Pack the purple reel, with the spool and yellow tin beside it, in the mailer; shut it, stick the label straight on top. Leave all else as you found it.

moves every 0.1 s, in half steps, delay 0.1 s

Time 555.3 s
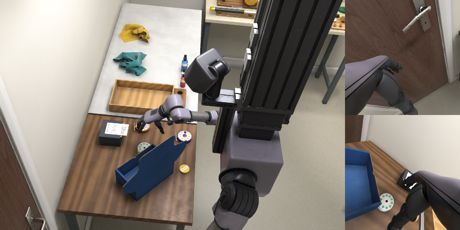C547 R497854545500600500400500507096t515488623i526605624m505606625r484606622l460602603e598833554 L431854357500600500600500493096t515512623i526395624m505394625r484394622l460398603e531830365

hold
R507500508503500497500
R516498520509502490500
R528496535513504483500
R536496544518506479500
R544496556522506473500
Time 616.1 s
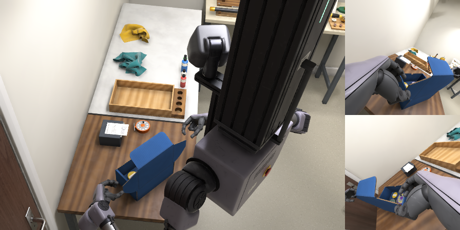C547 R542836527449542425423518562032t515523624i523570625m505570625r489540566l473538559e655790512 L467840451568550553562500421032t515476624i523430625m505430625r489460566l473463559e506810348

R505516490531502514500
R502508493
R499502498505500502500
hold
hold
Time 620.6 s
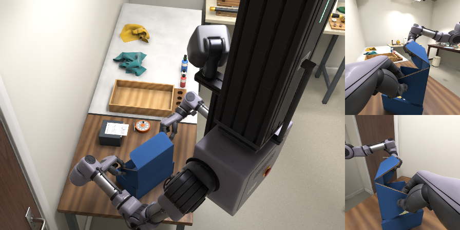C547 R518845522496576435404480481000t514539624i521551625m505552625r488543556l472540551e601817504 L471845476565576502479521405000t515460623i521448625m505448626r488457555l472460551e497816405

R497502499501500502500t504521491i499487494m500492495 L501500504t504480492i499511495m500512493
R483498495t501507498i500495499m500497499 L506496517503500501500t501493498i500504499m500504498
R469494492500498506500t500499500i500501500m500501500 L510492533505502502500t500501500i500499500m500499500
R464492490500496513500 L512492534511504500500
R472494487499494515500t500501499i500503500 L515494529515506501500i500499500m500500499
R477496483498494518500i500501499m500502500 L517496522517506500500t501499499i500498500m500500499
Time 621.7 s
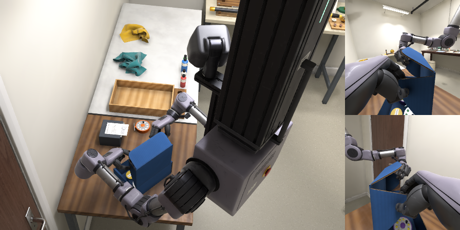C547 R508843517492575434412464469021t515528624i522564624m505563625r489541560l472539554e590817502 L477843486566575506467536413022t514472624i522437625m505435625r488458559l473462554e498814414

R521502516t501491499i500504501r500500504l500499504 L485502478500500500500t502510499m500497500r500501505l500500503
R534500522r500500503l500499503 L479502465t501507500r500501504l500500502
R544498522t500497500i500499501l500499502 L476498458
R548492521r500500501 L477492455t500500501m500501500r500500501
R546484521t500502501 L476484453t499496500r500500501
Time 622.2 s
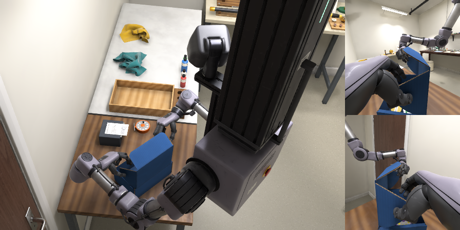C547 R515843521493575434412464468039t516517623i523571625m505571625r489540566l473538559e595816506 L472843479566575506467536413041t516485624i523430626m505429625r489460565l473462559e494814409

R543476525t499504501 L474476458t499494500
R530466529t499505501 L472468470t499494500
R520464531t499504500 L470464481t499495500
R510474522 L479474491
hold
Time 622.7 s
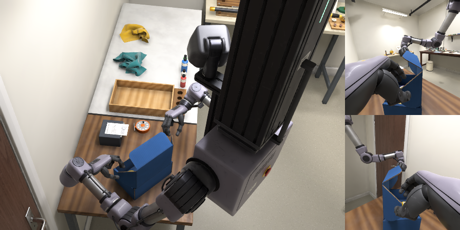C547 R524836528493575434412464469033t515522624i523571625m505571625r489540566l473538559e606812514 L465835471566575506467536413033t515478624i523430626m505430625r489460566l473462559e488813401

L499500498
hold
R499500498501500502500t500498500i500503500m500503500 L500500500t500502500i500497499m500498500
R504500494504502511500t500494500i501506500m500506500 L505498496512498504500t500506500i501494499m500494500
R510498488508504523500t500491500i501509500m500509500 L509498490524496508500t500509500i501491500m500491500
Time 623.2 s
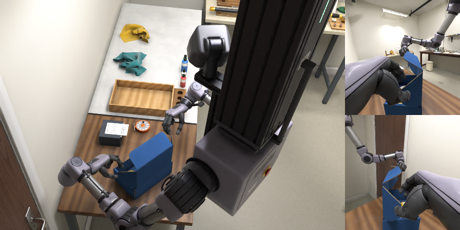C547 R524835528492575434413463469036t515522624i523572625m505572625r489540566l473538559e607812515 L465835471566575506467537413035t515478624i523428625m505428625r489460566l473462559e487812401

R516498479513508536500t500489500i501510500m500510500 L513498483536494512500t500510500i501490500m500489500
R517498477515510546500t500489500i501511500m500511500 L515498482545492513500t500511500i501489500m500489500
R517498477516510549500t500489500i501511500m500511500 L516496481550492515500t500511500i501489500m500489500
R514498475518510553500t500489500i501511500m500511500 L519496482552492515500t500511500i501489500m500489500
R512500474519510553500 L520498484555492516500t500508500
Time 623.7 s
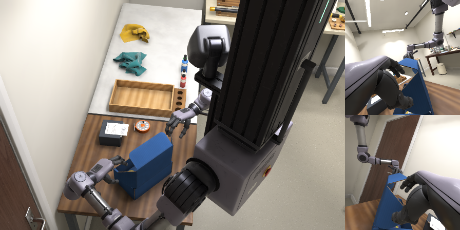C547 R526834523460574446429438468068t515506624i524589626m505589625r489540566l473538559e623810512 L468834468556574538465562430068t515494624i524412625m505411625r489460566l473462559e492815385

R510500475519510553500 L522500483555492516500
R509500473518510553500 L522502485555490516500
R508500469518510553500 L526502488554490514500
R508502469519510553500 L527504492552492515500
R505502473518508549500 L526504495548492514500
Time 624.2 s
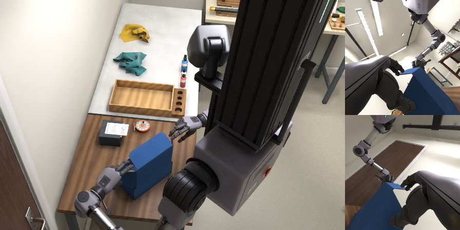C547 R528833517425554462460417461080t514500624i525594626m505594625r489540566l473538559e636807506 L474833466542554573459583462079t514500624i525406625m505406625r489460566l473462559e498816370

R504502477515506541500 L525502497542494515500
R499500481512506532500 L522502501532496512500
R486500490507504519500 L514500514519498506500
R471502496 L506500528
R463502505 L498500535
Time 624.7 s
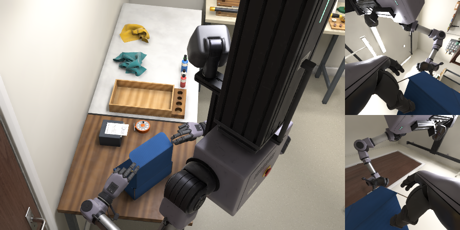C547 R526833512411534471482413453080t514500624i525594626m505594625r489540566l473538559e636810500 L478833467534534588452587485079t515500624i525406625m505406625r489460566l473462559e503817369

R465502509 L494502536
R466504506 L496504536
R465504502 L498506535
R468504499 L501504532
R474504499t501501501 L503504526
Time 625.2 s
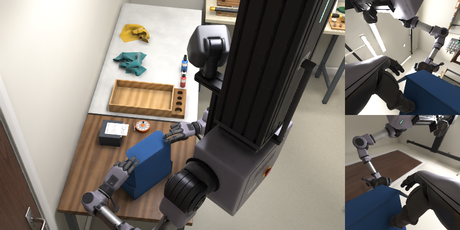C547 R517834513411534471482413453081t515499624i525594626m505594625r489540566l473538559e626815498 L478834476534534588452587485080t515501624i525406625m505406625r489460566l473462559e504819379

R480504497 L506504521t501500500
R482504496 L504506518t501499501
R487508499 L502508512
R490512502 L500510511
R491512503 L497512510
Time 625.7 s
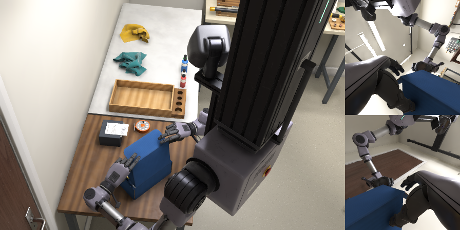C547 R512835513411535471482414453080t515499625i525594626m505594625r489540566l473538559e621817496 L478835481534534588452587485080t515501625i525406625m505406625r489460566l473462559e504820384

R491512505t500501500 L495512508
R490510508 L491510510
R489508510 L490508512t501499500
R486506514 L488506515
R484506514 L487506516
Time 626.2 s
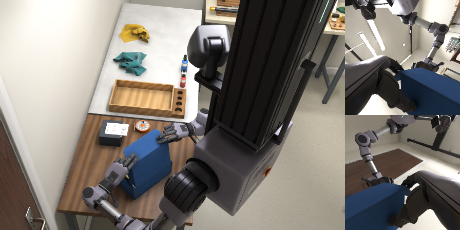C547 R510838515411534471482413453080t515499625i525595626m505594625r489540566l473538559e617818497 L476838483534534588452587485080t516501625i525406625m505406625r489460566l473462559e503819388

R485510516 L485508516
R483512517i500499500 L482512520
R479516523i500498500 L480516522
R476518526 L476520526t499499500i500501501
R474522527 L474522529
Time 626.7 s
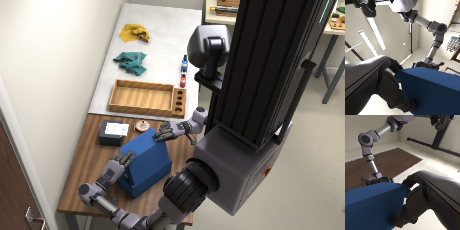C547 R506841520411534471482413453082t515499625i525597625m505594625r489540566l473538559e610818500 L472841488534534588452587485081t516501625i525404625m505406625r489460566l473462559e498818394

R473526525t500502499i500496500 L476526528i500503501
R476530526 L476528528
R477530524i500495501 L477528525i500504500
R486520514 L488520515
Ri499494501 Lt500499499i500505500
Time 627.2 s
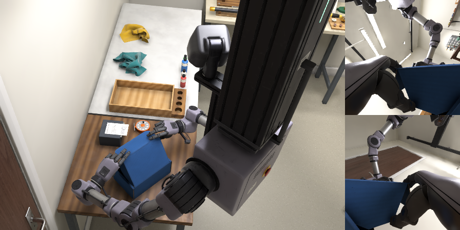C547 R499847527411534471482413454080t515500624i525597625m505594625r489540566l473538559e598817505 L465847495534533588453587485081t515501625i525404625m505406625r489460566l473462559e489812406

Rt500500501i499494501 Li500504501
L501502497
Rt500500501i499494501 Lt500499500
L504498492496500500500i500504501
L505488479489502498500t500499501
